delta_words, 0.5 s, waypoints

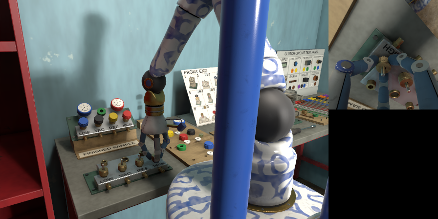R -33 374 709, 0 100 0, -76 0 -64, 20, tips 0 -17 146, 16 9 146, -15 10 146. Base. Camera 407, 0 29 96, 100 1 0

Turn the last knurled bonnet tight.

R near 1 cw 64 close 15t500522489i473486483m525484483 B500500500
